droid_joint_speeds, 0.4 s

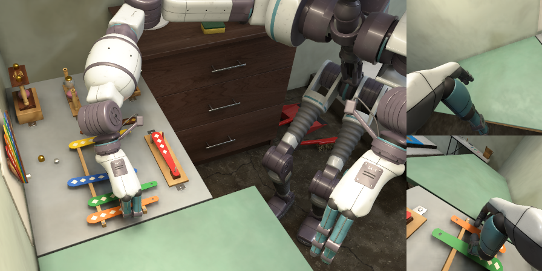R joints -47 135 71 80 120 -47 -40, 874 -206 14, 0 -1 -100, 47 88 -1, 9, tips 24 37 133, 26 79 136, 9 54 93. L joints 110 52 -47 109 62 -97 43, 772 273 250, 0 0 -100, -100 0 0, 119, tips 22 14 152, 30 -130 154, 6 -130 154. Torso joints 289. Base. Camera 1324 327 920, -60 -41 -68, -60 80 5

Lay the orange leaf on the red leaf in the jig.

[-0.01, 0.00, 0.00, 0.00, 0.00, 0.01, 0.00, 0.94, 0.000, 0.004, 0.001, 0.000, -0.006, 0.001, 0.000, 0.000, 0.000, 0.00, 0.00, 0.00, 0.00, 0.00, 0.00, 0.00, 0.00, 0.000, 0.000, 0.000, 0.000, 0.000, 0.000, 0.000, 0.000, 0.000, 0.000, 0.000, 0.000, 0.000]
